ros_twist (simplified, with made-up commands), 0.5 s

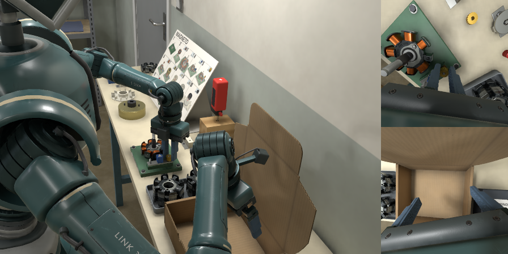R 417 -178 149, 36 10 -93, 26 -97 0, 110. L 391 233 46, 0 0 -100, 64 -77 0, 20. Base. Camera 95 -741 720, 30 82 -49, 94 -33 3

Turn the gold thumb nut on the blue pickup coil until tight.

right_twist: {linear: {x: 0.000, y: 0.000, z: 0.000}, angular: {x: 0.00, y: 0.00, z: 0.00}}
right_gripper: {position: 0.110}
left_twist: {linear: {x: 0.002, y: -0.008, z: 0.000}, angular: {x: 0.00, y: 0.00, z: -1.73}}
left_gripper: {position: 0.007}
cmd_vel: {linear: {x: 0.000, y: 0.000}, angular: {z: 0.000}}
